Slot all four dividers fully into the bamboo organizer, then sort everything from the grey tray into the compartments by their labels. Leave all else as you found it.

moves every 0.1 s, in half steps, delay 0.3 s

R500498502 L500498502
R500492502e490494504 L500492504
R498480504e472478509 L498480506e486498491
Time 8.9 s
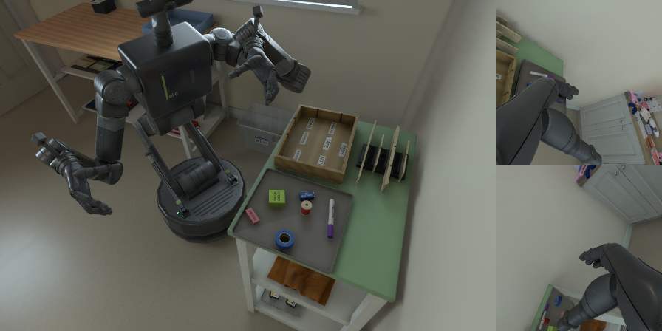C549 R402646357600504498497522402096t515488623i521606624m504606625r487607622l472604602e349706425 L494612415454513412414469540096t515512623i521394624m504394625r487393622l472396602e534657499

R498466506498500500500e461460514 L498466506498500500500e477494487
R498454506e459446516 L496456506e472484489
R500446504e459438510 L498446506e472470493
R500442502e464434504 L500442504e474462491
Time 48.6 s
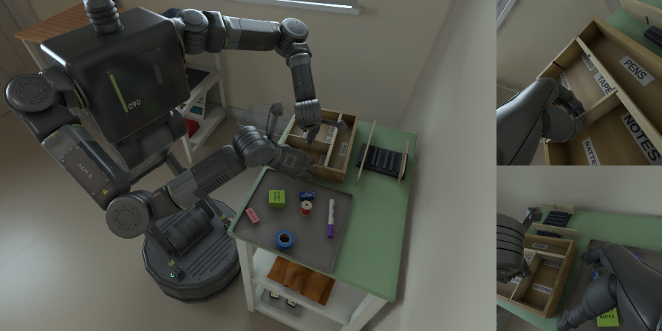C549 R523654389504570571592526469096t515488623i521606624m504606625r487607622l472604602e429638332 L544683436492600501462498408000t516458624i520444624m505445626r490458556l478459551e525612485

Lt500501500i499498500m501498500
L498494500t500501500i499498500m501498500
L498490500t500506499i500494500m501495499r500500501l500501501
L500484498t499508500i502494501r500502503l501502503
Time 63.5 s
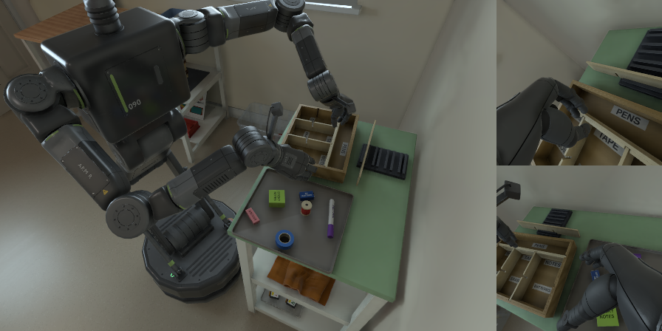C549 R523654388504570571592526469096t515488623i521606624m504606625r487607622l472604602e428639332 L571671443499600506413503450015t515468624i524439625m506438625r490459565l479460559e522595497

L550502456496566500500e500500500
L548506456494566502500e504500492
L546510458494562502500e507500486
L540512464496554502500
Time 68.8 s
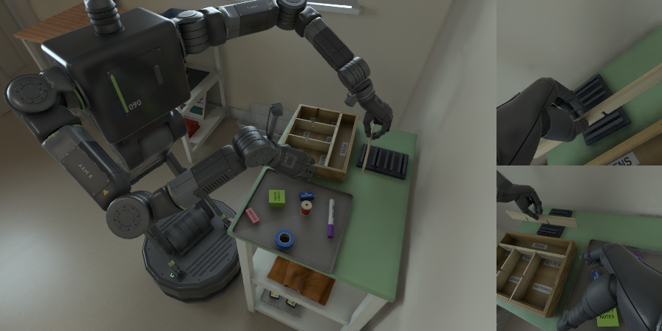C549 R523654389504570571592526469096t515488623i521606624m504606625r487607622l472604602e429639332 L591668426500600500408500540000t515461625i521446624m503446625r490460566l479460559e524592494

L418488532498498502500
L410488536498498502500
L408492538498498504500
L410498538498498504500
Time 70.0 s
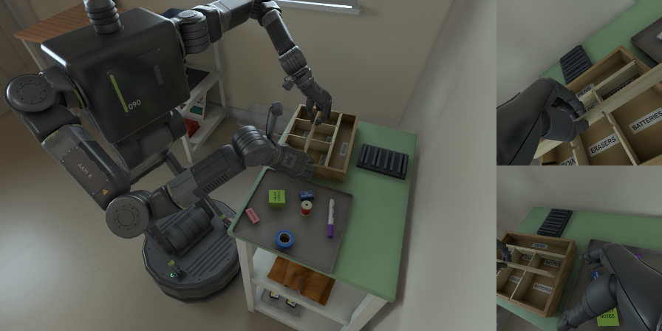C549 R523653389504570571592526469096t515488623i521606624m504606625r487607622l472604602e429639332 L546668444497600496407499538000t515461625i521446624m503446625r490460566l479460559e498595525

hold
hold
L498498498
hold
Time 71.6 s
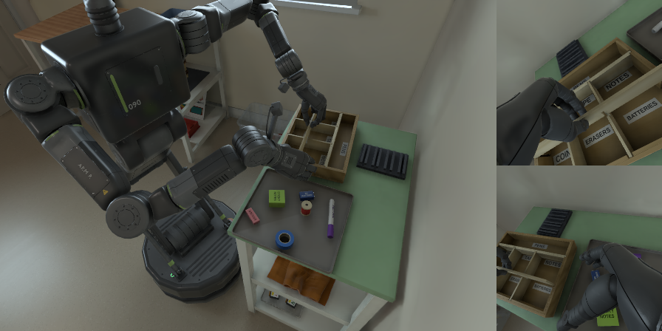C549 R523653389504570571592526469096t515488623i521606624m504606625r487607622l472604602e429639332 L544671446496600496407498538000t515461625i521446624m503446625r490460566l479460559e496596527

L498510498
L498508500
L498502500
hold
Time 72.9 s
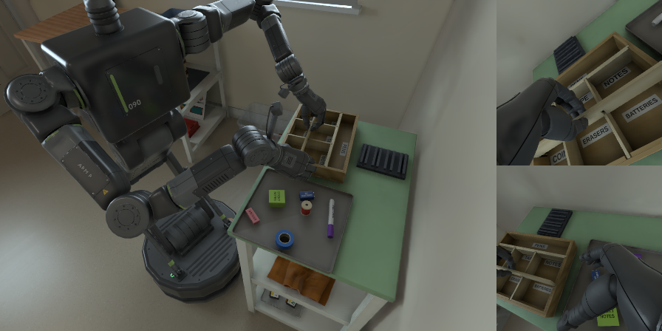C549 R523653389504570571592526469096t515488623i521606624m504606625r487607622l472604602e429639332 L544675446496600498407497538000t515458624i520444624m505445625r490460563l479460556e498596525

L500528500r500499497l500499498
L500524500
L500516500
L500508500m500518489r500499498l500499498
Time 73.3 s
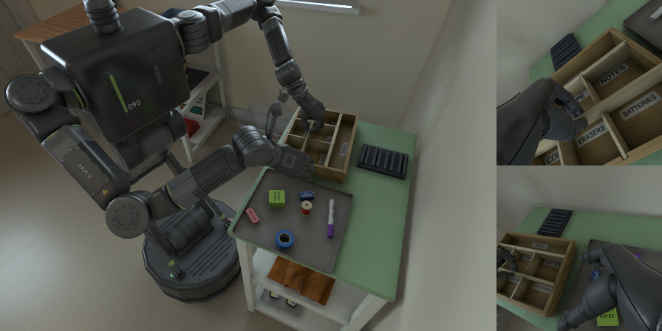C549 R523653389504570571592526469096t515488623i521606624m504606625r487607622l472604602e429639332 L544680445496600498408497538000t515459624i517445624m505445625r490460560l479460554e500596523

hold
hold
L500502500i503518491r499498499
L500500500
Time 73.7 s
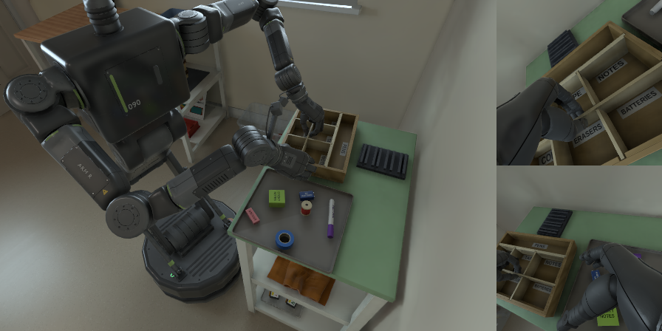C549 R523653389504570571592526469096t515488623i521606624m504606625r487607622l472604602e429639332 L544683446496600497408497538000t515459624i517445624m505446624r490459557l478459552e502596522

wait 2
R481494483500502500500 L500498500t504471485i503516492m500514492
R462490462500506500500 Lt501490496i502505498m500505498
R439486439500510500500e444512457 L500496500t500501500i500499500m501500500
R423482426500512500500e428514451 Lm501499500
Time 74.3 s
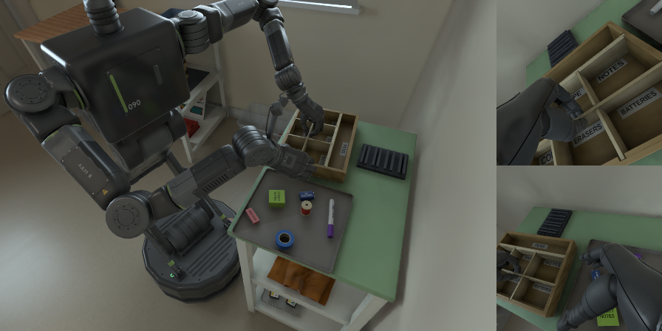C549 R522653389504570571592526469096t515488623i521606624m504606625r487607622l472604602e429639332 L544683445496600497408497538000t515459624i517446623m505446624r490457556l478458551e502596522

R416478420500514500500e416510446 L498494498t500501500i499498500m500498500
R414478418500514500500e414504446 L498494498t500501499i499498500m500498499
R414478418502514502500e410498450 L498490498t500506500i500495501m500496500r500501502l500501501
R414480418502514502500e408494456 L498488500t500506500i500497501
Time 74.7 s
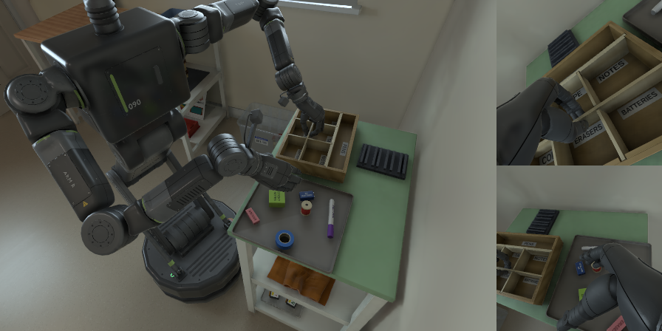C549 R510650376510571570589525462096t515488623i521606624m504606625r487607622l472604602e418641323 L544683446496600498407497538002t515462624i517444624m505444625r490457556l478458551e502596522

R414480418500514500500 L498476500i501498500m501497500r500500503l500501501
R414480418500514500500 L500466500i504498501m501498500r500500504l501501505
R414480420500512500500 L498466498i505498501r500501504l501501505
R414480418500512500500 L498474498r500500504l501501503
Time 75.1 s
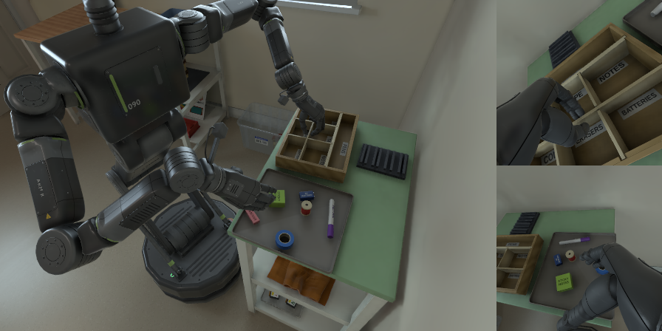C549 R493646359517570569584526453096t515488623i521606624m504606625r487607622l472604602e399641313 L544681446496600498407497538012t514467624i517440624m504440625r490458557l478459552e501596523

R416480418500514500500 L498486498i503499500m501499500r500500502l500500502
R416480418502514502500 Li502499500r500500502l500500502
R416480418502514502500e392458495 Lr500500502
R420480420500512500500 L500498500l501500502
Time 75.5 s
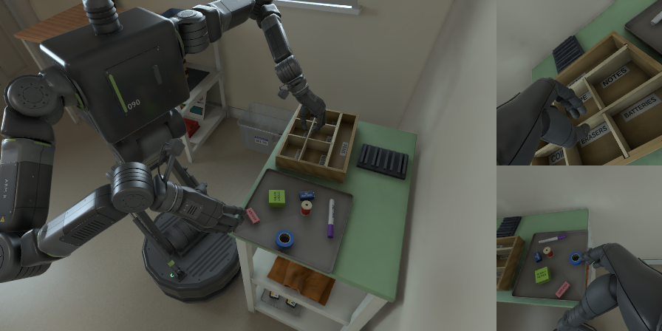C549 R475642342524571567579525444096t515488623i521606624m504606625r487607622l472604602e377636306 L544675446496600498407497538015t514468624i522439625m505438625r490458562l478461556e499595525

R433484437500510500500 Lr500501501
R450486452500508500500 Lr500501501
R475494475
R492498490 Lr500501501
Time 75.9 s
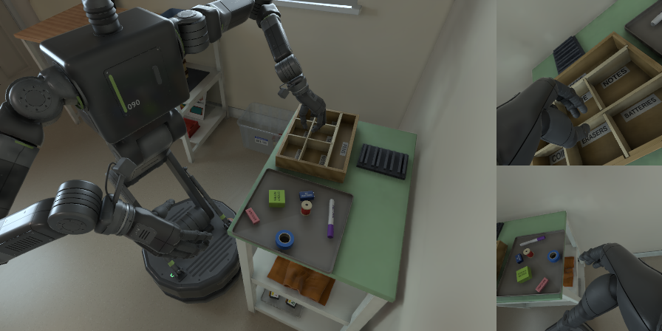C549 R459638325531571564573526437096t515488623i521606624m504606625r487607622l472604602e354628304 L544675446496600498407497538015t515468624i523438625m506437625r490458564l479461559e498596525

hold
hold
hold
hold
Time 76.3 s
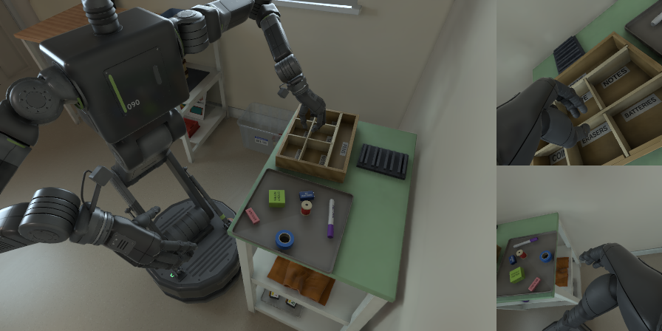C549 R454637321532570563572526435096t515488623i521606624m504606625r487607622l472604602e345622305 L544675446496600498407497538015t515468624i523438625m506437625r490459566l479461559e498595525

L500498498
R502502496 L502500496
hold
R502502498
hold
L500498500
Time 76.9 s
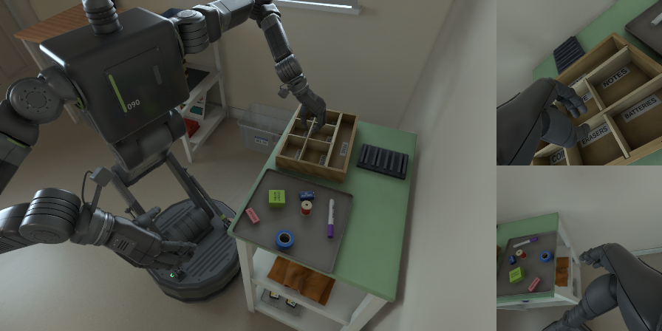C549 R454637321532571563572526435096t515488623i521606624m504606625r487607622l472604602e345622305 L544675445496600498407497538015t515468624i523438625m506437625r490460566l479460559e499595525

hold
Lt500502501i500498501m500501500
Lt500511502i499487503m499507496
Lt500525502i498472502m499518477
Lt501536499i495465498m500517461
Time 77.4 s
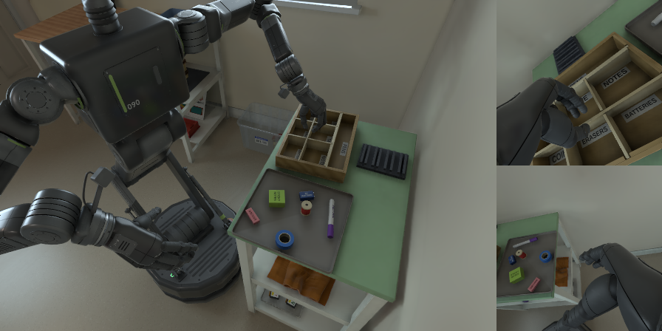C549 R454637321532571563572526435096t515488623i521606624m504606625r487607622l472604602e345622305 L544675445496600498407497538015t515468624i523438625m506437625r490460566l479460559e499595525

Lt501532497i495471496m501510462
Li494484496m501501474
hold
Lt500503499
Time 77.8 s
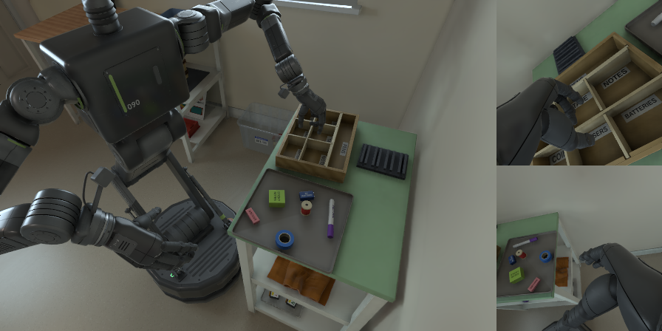C549 R454637321532571563572526435096t515488623i521606624m504606625r487607622l472604602e345622305 L544675445496600498407497538044t515492627i521411627m505456601r490460566l479460559e499595525

hold
hold
L497496486500498498500t500493501i500503500
L493494470502496498500t500487501i500508500
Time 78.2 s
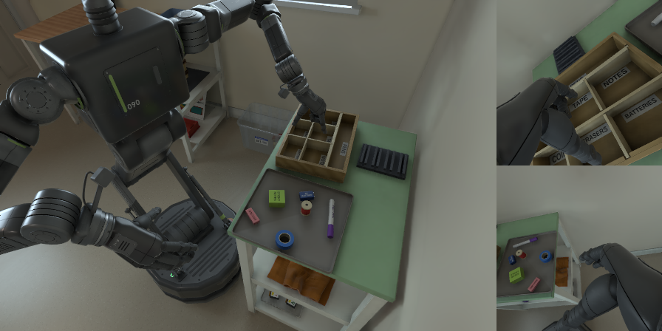C549 R454637321532571563572526435096t515488623i521606624m504606625r487607622l472604602e345622305 L544675445496600498407497538069t515512623i515398625m506457575r490460566l479460559e499595525

L487492445502492498500t500485501i500510500
L479490427504488498500t500489500
L474488407504486498500i500502499
L471486393504484498500
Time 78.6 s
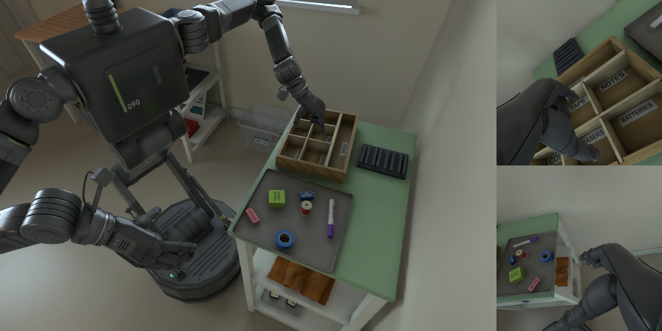C549 R454637321532571563572526435096t515488623i521606624m504606625r487607622l472604602e345622305 L543674442497600498407497536056t516502624i515406626m506457575r490460566l479460559e501595523

L469486386506482498500t500491500i500508500m500500498r500500499l500500499
L467488386506482498500t499500500i500503500m500500499r500500501l500501500
L467490386506482498500r500500501e561498345
L467492386506482498500t500504500m500500501l500500501e543502340
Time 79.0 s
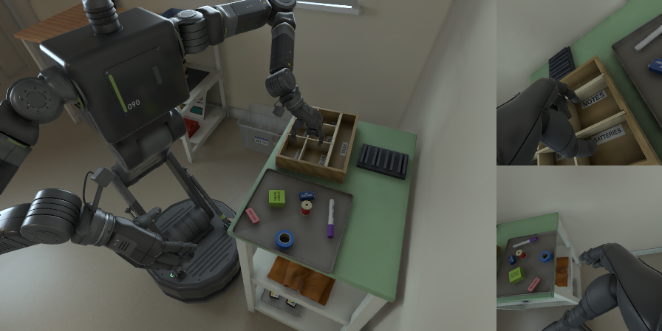C549 R454638321532571563571526435096t515488623i521606624m504606625r487607622l472604602e345622305 L538672422498600501403498525045t516494624i515410625m506457575r490460566l479460559e517595506

L467492386506482498500e527502343
L465496386504484498500e511508350
L467498386504484498500e497512356
L467500386506482498500e483516357
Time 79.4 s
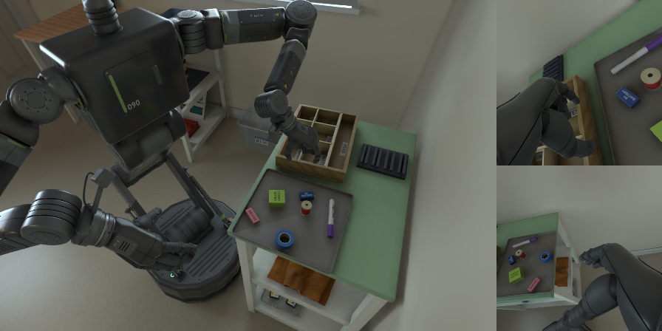C549 R454637320532571563572526435096t515488623i521606624m504606625r487607622l472604602e345622305 L532670399499600505401498512044t515494624i515413625m506457574r490460567l478461560e530595475

L467502388506482500500e470514362
L467504388504484500500
L469504390504484498500
L469508394504484498500
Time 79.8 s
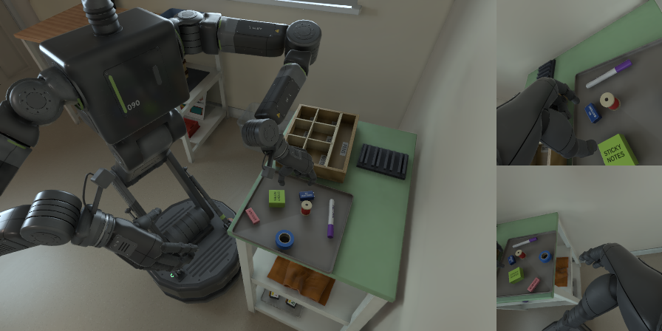C549 R454638320532570563572526435096t515488623i521606624m504606625r487607622l472604602e345622305 L525671375499600509400499499044t515494624i515413625m506457574r490460567l478461560e530598444

L472516409504486498500
L479526427502488500500
L488536453500492500500
L493538474500496500500e468520466
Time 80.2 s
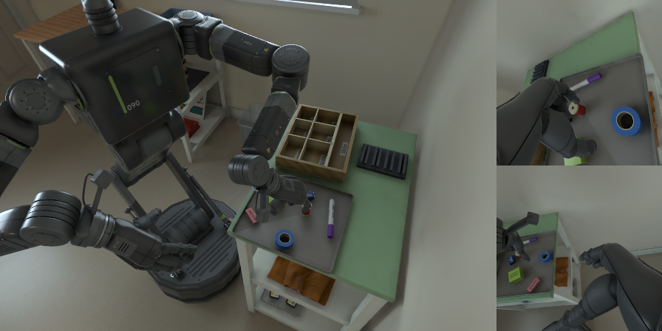C549 R454638320532570563572526435096t515488623i521606624m504606625r487607622l472604602e345622305 L518672352498599513401500488044t515494624i515413625m506457574r490460567l478461560e520602418

L498532490500498498500
L500522498
hold
L500502502
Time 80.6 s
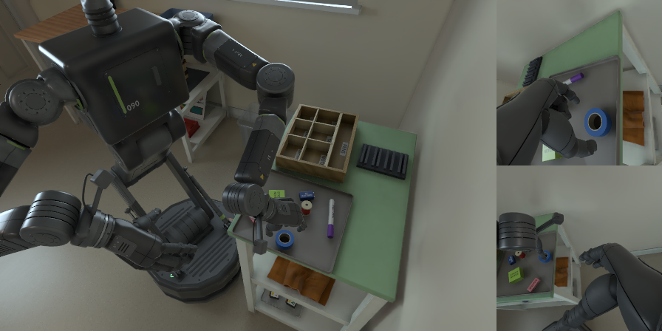C549 R454638320532570563572526435096t515488623i521606624m504606625r487607622l472604602e346622305 L516680343497599514402500482044t515494624i515413625m506457574r490460567l478461560e510608406

hold
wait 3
L500496504
L500496506
hold
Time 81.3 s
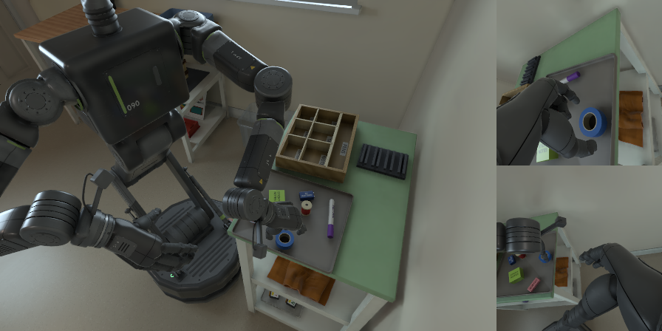C549 R454638320532570563572526435096t515488623i521606624m504606625r487607622l472604602e346622305 L516682342498599514402500482044t515494624i515413625m506457574r490460567l478461560e509609405

hold
hold
L500504504
L500512504
L502524504
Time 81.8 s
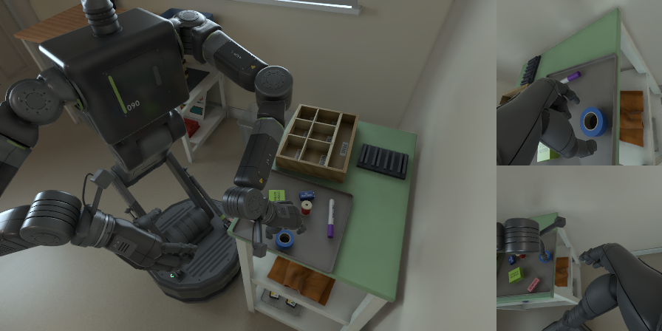C549 R454638320532570563572526435096t515488623i521606624m504606625r487607622l472604602e346622305 L516682343498599514402500482044t515494624i515413625m506456574r490460567l478461560e509609405

L502528502
L500526502
L498516502
L498508504
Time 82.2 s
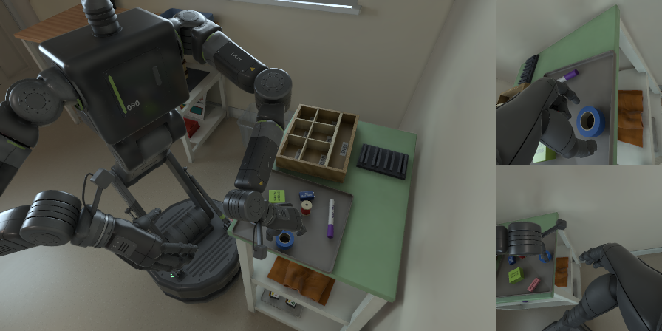C549 R454638320532570563572526435096t515488623i521606624m504606625r487607622l472604602e346622305 L516686343498599514402500482044t515494624i515413625m506457574r490460567l478461560e509611405

L500502504
hold
hold
Lt500495500i500506500
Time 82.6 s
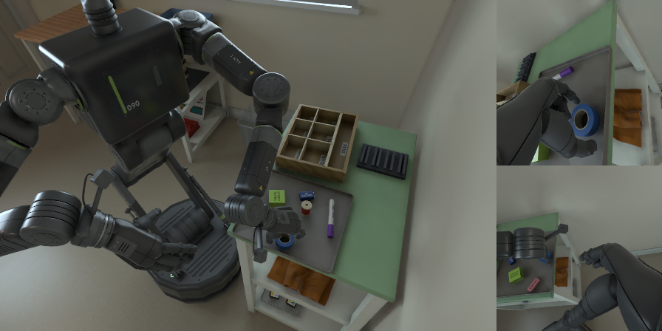C549 R454638320532570563572526435096t515488623i521606624m504606625r487607622l472604602e346622305 L516689343498599514402500482044t515494624i515413625m506457574r490460567l478461560e508614405

hold
Lt500495500i500506500
Lt500496500i500505500
Lt500496500i500505500
Li500505500
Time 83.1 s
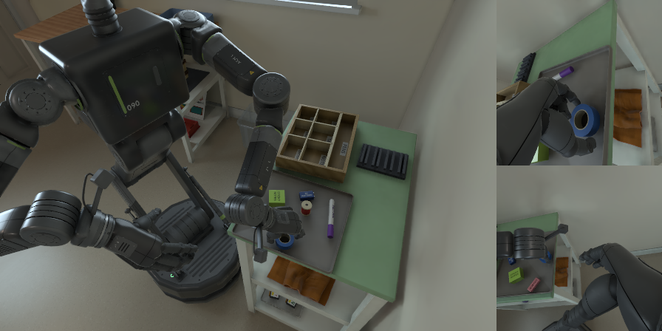C549 R454638320532570563572526435096t515488623i521606624m504606625r487607622l472604602e346622305 L516689343498599514402500482037t515490624i515418625m506457574r490460567l478461560e508614405

Lt500501500i499500500
Lt500496500i500504500m500500499r500500499l501500499
Lt501490499i501509499m500500497r500500497l501500497
Lt501486498i502513498
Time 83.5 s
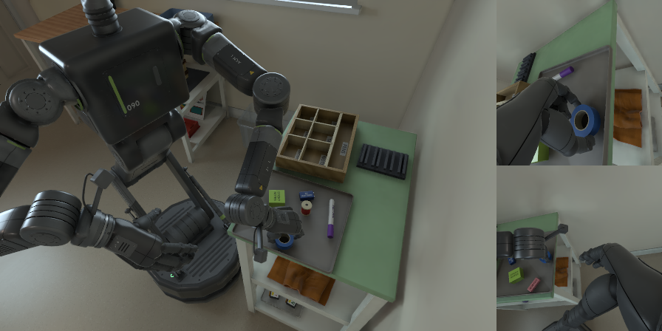C549 R454638320532570563572526435096t515488623i521606624m504606625r487607622l472604602e346622305 L516689343498599514402500482033t515487624i515423625m506457574r490460567l478461560e508614405

L500490502i501512498m500500497r500500497l501500497
L500476502t500486499i501514498m500500497r500500497l501500497
L500456502m500500497r500500497
L500440502m500500497r500500497l500500498e512462501
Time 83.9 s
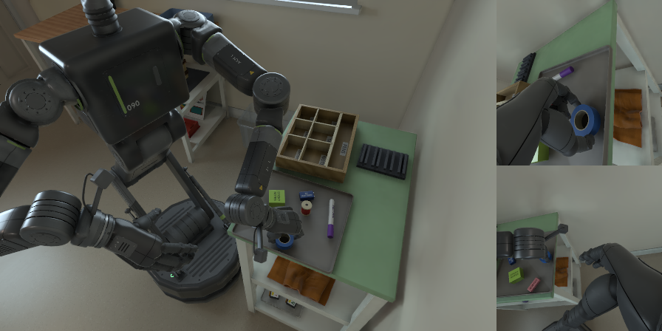C549 R454638320532570563572526435096t515488623i521606624m504606625r487607622l472604602e346622305 L516689343498599514402500482030t515486624i516424625m506456571r490460564l479461557e508613405

L500436502t501486498m500500497r500500497l500500498
L500448502
L500466504m500500497r500499497l500499498
L500484502
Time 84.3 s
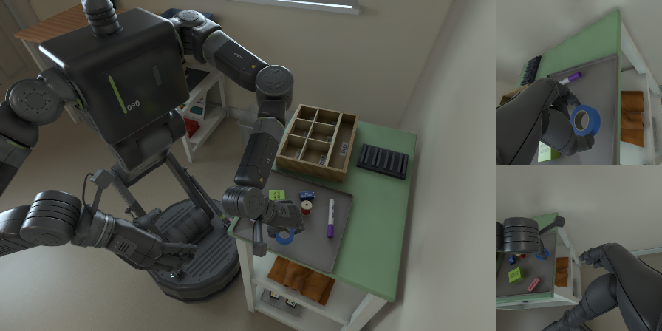C549 R454638320532570563572526435096t515488623i521606624m504606625r487607622l472604602e346622305 L516680343498599514402500482030t514486625i515424625m506456568r490460560l479461554e510609405

hold
L500498502m500499498r500499499l500499499
hold
L500498506
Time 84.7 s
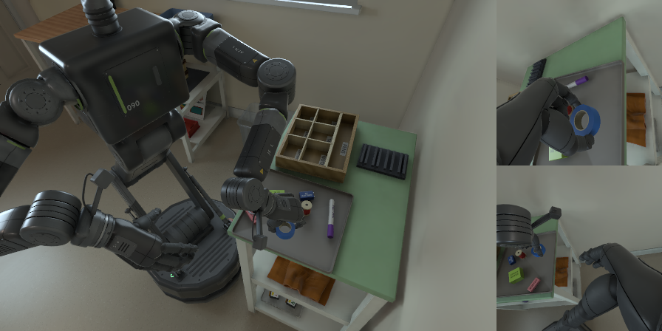C549 R454638320532570563572526435096t515488623i521606624m504606625r487607622l472604602e346622305 L516674343498599514402500482030t515485624i515424625m506456564r490459557l479460552e511605406

L503496514t502486498r499499499l500499500
L511496527498498500500
L520494549498494502500
L527492569500492502500
L532490588500490500500e545486566
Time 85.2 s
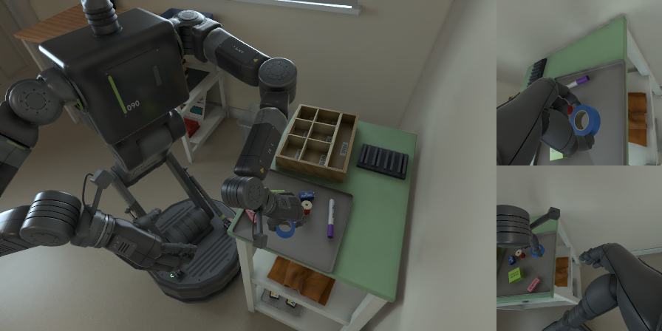C549 R454638320532570563572526435096t515488623i521606624m504606625r487607622l472604602e346622305 L516674345498599514402500482031t515485624i515424625m506455563r490458556l478458551e512605407

L536490598500490500500
R500498502 L539490604500490500500
L539492604502490500500
L539492602502488500500e532488588
